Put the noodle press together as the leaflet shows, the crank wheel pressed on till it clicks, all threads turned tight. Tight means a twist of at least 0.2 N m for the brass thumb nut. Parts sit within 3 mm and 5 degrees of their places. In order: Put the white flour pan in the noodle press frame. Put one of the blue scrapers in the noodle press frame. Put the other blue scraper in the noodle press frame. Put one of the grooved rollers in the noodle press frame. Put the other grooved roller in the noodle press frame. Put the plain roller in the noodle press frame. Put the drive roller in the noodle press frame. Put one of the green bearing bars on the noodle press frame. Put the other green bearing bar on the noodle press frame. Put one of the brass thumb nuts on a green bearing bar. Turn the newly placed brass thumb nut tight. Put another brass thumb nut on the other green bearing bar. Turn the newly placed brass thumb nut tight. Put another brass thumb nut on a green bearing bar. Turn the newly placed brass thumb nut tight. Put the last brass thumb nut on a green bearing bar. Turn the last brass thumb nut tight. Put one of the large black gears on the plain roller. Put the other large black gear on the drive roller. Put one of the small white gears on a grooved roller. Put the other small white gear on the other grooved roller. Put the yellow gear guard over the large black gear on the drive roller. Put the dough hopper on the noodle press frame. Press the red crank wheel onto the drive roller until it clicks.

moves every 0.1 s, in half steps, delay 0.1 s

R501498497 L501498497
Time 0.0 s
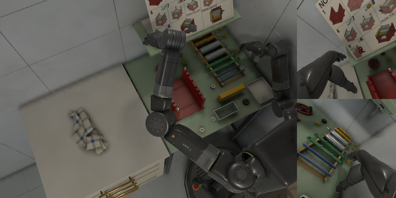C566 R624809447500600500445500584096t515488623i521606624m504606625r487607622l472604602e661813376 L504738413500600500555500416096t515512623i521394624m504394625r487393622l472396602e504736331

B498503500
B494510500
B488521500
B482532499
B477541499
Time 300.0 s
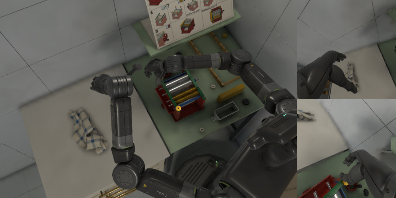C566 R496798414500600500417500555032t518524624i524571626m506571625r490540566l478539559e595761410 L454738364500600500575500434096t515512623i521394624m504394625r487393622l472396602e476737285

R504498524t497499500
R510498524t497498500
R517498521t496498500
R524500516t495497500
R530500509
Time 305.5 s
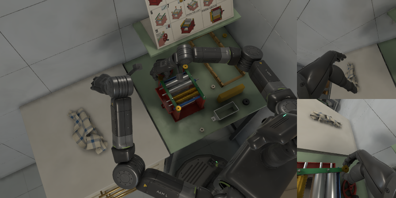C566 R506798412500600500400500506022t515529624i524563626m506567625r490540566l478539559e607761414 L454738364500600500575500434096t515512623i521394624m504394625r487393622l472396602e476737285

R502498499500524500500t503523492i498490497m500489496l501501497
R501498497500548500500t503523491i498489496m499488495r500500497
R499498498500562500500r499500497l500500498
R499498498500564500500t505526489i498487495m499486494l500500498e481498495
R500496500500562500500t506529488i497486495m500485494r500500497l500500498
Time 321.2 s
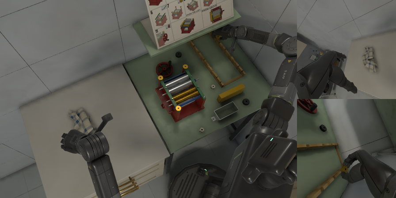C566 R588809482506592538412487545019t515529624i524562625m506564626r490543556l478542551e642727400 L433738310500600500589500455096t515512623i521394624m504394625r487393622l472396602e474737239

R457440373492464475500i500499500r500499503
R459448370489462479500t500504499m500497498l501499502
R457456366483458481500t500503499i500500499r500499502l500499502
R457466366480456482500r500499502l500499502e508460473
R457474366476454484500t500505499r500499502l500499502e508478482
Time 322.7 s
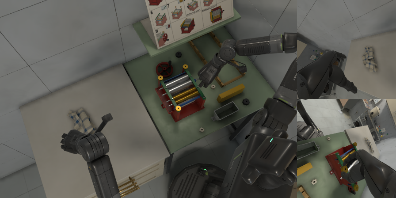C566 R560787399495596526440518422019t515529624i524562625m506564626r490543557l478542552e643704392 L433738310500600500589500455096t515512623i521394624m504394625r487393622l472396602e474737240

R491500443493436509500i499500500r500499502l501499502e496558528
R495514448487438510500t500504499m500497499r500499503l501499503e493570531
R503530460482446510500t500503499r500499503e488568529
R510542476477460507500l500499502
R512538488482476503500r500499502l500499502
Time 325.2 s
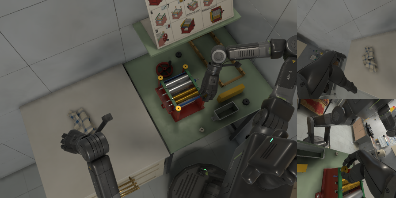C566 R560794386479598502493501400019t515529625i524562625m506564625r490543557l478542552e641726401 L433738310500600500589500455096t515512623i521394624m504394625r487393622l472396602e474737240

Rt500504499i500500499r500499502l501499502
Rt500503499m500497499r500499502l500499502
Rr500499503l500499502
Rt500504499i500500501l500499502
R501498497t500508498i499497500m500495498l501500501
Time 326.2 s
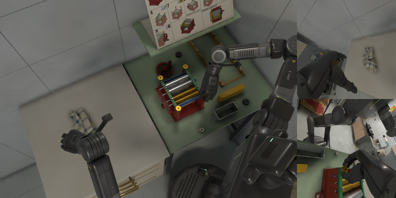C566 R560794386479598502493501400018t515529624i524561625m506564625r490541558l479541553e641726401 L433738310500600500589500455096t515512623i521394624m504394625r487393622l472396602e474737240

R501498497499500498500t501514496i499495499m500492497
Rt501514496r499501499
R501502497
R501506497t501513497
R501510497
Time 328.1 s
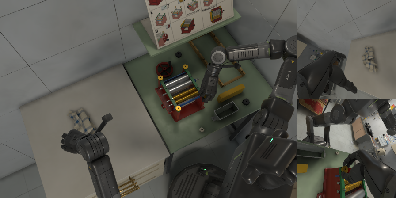C566 R560796386480598502489500401019t515529624i524562625m506564625r490542558l479541552e641726401 L433738310500600500589500455096t515512623i521394624m504394625r487393622l472396602e474737240

R500498494502554499500t501513497i499496499m499492497
R500498494500560500500t502520494i499493498m499489496
R500498494501560502500t502521494
R498498496501560502500t502519494m500490496e507440471
R498498496501552502500t502517495i499495499m500491497
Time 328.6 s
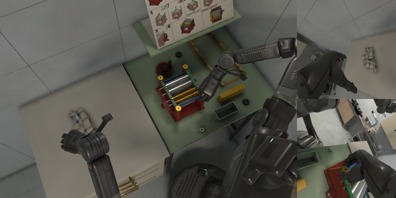C566 R560796385484598512444501417017t515530624i524561625m506563625r490543556l478542551e645709393 L433738310500600500589500455096t515512623i521394624m504394625r487393622l472396602e474737240

R498498496500540500500t501514496i499496499m500492497
R498498496500526500500t501509498i500497499m500494498
Rt500502499i500499499m500498499
Rt500499500i500501500m500501500
Rt500499500m500501500
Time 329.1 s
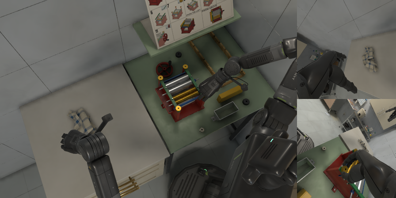C566 R560796385487598516425500434019t515529624i524561625m506564625r490543556l478542551e644703391 L433738310500600500589500455096t515512623i521394624m504394625r487393622l472396602e474737240

Rt500499500i500502500m500502500
Rt500498500i500503500m500502500
Rt500495500i500507500m500506500r500499502l500499501
Rm500505500r500498504l500500503
Rm500503500l500499504
R501498497i500502500r500497504
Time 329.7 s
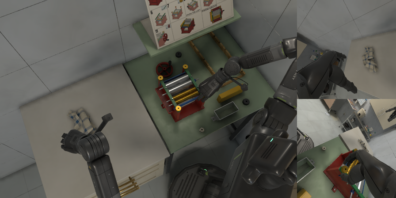C566 R560796385487598516425500434032t515523624i524569625m506571626r490541559l478541553e644703391 L433738310500600500589500455096t515512623i521394624m504394625r487393622l472396602e474737240

R499498498498500496500r500498504l501497504
R496498502488502486500l501498503
R495498504478498479500r500500502l501499503
R494498507478484479500r500501502e474534531
R497498503485468485500
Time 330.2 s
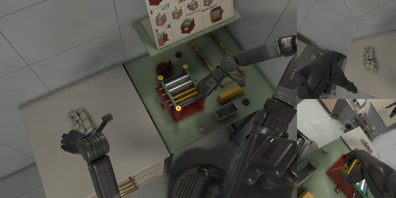C566 R560797386498600504427501431033t515523624i524570625m506571626r490539565l479539559e640706395 L433738310500600500589500455096t515512623i521394624m504394625r487393622l472396602e474737240

R498498501492452490500l500500501
R501496497497440497500e482566534
R500498496499434498500r500500501e475572534
R501498497500434500500e465560530
R501498497500438500500
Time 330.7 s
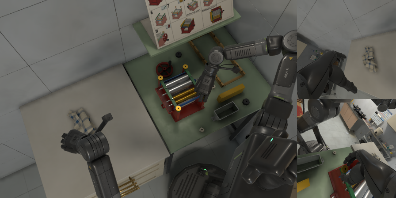C566 R559797386501600501463501407033t515523624i524570625m506571626r490540566l479539560e636718401 L433738310500600500589500455096t515512623i521394624m504394625r487393622l472396602e474737240

R502496495500446500500
R510496483500466500500
R516498476500486500500
R515498470
R507498471
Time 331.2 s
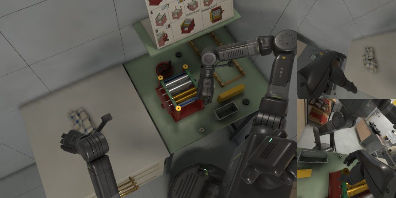C566 R561797384501600501494501400035t514521624i524570625m506571626r490540566l479539560e630722404 L432738310500600500589500455096t515512623i521394624m504394625r487393622l472396602e474737240

R502498473t501504500
R498498475t501507500
R494498474t500510499
R488498477t498512499
R484498483t495513498
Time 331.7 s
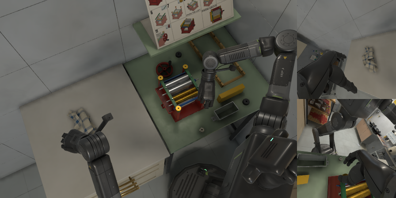C566 R562797379501600501494501400038t520517625i524570625m506571626r490540566l479539560e630722404 L433738311500600500589500455096t515512623i521394624m504394625r487393622l472396602e474737240

R481498491t492511498
R478498498t489511498
R476498504t487508498
R478498509t487500499
R485500515t491494501
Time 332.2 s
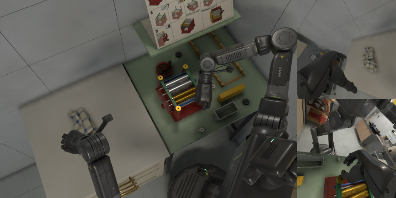C566 R558797377501600501494501400021t515534622i524570625m506571626r490540566l479539560e625718405 L433738310500600500589500455096t515512623i521394624m504394625r487393622l472396602e474737239

R492500518t494491502
R502498516t499491502
R508498514t502490502
R514498512t504490502
R516498508t506491502
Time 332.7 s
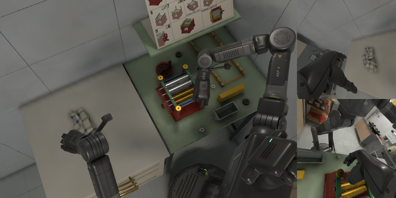C566 R557797382501600501494501400029t506526623i524570625m506571626r490540566l479539560e624718405 L432738310500600500589500455096t515512623i521394624m504394625r487393622l472396602e474737240

R519498505t509493501
R521498498t510497501
R520500492t510501500e518510497
R517498484t508504500
R511498480t504506500
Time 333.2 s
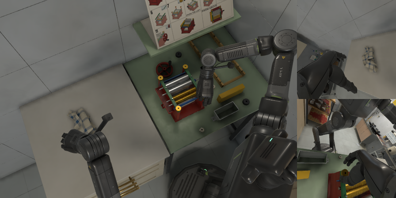C566 R561797382501600501494501400040t517516625i524570625m506571626r490540566l479539560e630722404 L433738311500600500589500455096t515512623i521394624m504394625r487393622l472396602e474737240

R506498478t502507499
R500498480t499508499
R494498481t497507499
R490498482t496507499
R485496485t494508499
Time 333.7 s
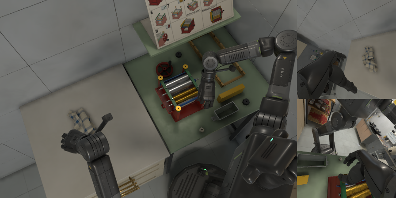C566 R562797379501600501493501400036t522519625i524570625m506571626r490540566l479539560e630722404 L433738311500600500589500455096t515512623i521394624m504394625r487393622l472396602e474737240

R481496491t492507499
R478496498t490505499
R476498506t488501500
R481500512t489496500
R485500517t491492501
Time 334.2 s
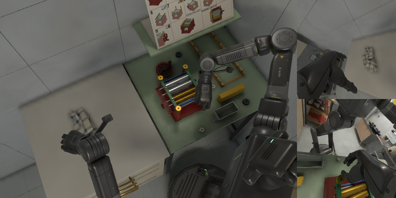C566 R557797378501600501493501400022t514533622i524570625m506571626r490540566l479539560e624718405 L433738310500600500589500455096t515512623i521394624m504394625r487393622l472396602e474737240

R492500518t494489501
R500500520t497487502
R507500517t500487502
R512500514t504488502
R517500510t506491502
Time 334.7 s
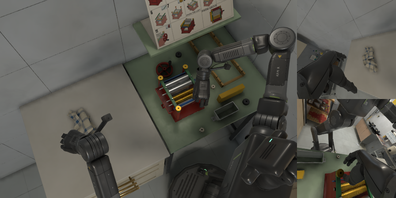C566 R556797382501600501494501400032t507523623i524570625m506571626r490540566l479539560e624718405 L432738310500600500589500455096t515512623i521394624m504394625r487393622l472396602e474737240

R519498505t508495502
R521498498t508499501
R518498490t506502500
R514498486t504505500
R510498483t502506499
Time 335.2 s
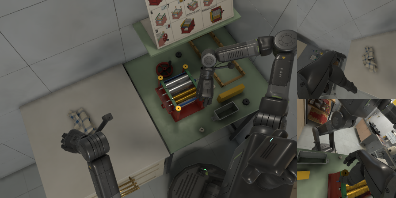C566 R561797382501600501494501400040t517515625i524570625m506571626r490540566l479539560e630723405 L433738311500600500589500455096t515512623i521394624m504394625r487393622l472396602e474737240

R505498481t501507499
R502498480t500509499
R496496480t499511499
R490496480t497512499
R482498484t495512498
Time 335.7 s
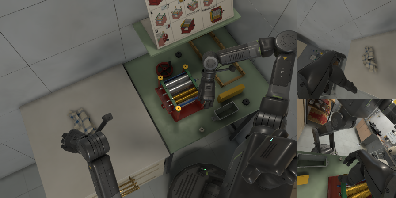C566 R562797379501600501493501400037t520519625i524570625m506571626r490540566l479539560e631723404 L433738311500600500589500455096t515512623i521394624m504394625r487393622l472396602e474737240

R481498491t493510498
R477498497t490509498
R476498506t487505499
R480498510t489498500
R487500516t492494501
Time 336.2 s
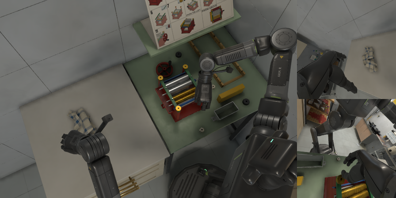C566 R558797377502600501493501400022t515534622i524570625m506571626r490540566l479539560e625719405 L433738310500600500589500455096t515512623i521394624m504394625r487393622l472396602e474737239

R494500518t495491502
R500500520t498488502
R507500517t500486503
R511500515t503486502
Rt506488502
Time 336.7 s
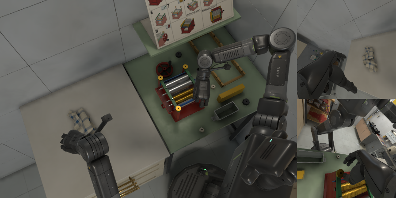C566 R556797381501600501494501400030t506526623i524570625m506571626r490540566l479539560e624719405 L432738310500600500589500455096t515512623i521394624m504394625r487393622l472396602e474737240

Rt509493501
Rt509497501
Rt508500501
Rt506503500
R506498498t504506500
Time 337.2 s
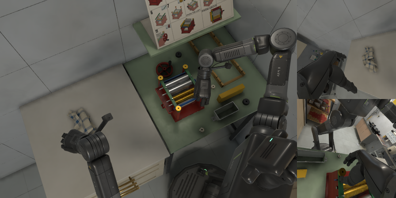C566 R557797383501600501494501400041t515515625i524570625m506571626r490540566l479539560e625720405 L433738311500600500589500455096t515512623i521394624m504394625r487393622l472396602e474737240

R513498499t503507500e510502498
R518498497t503508499e518508497
R519496494t503509499
R519498488t502509499
R515496483t502510499
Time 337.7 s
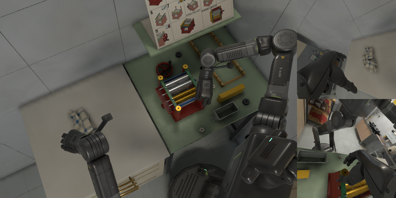C566 R560797383501600501494501400038t516517625i524570625m506571626r490540566l479539560e628722405 L433738311500600500589500455096t515512623i521394624m504394625r487393622l472396602e474737240

R509498479t501511498
R503496477t500511498
R497498477t498511498
R490498480t496509498
R485498485t495507499
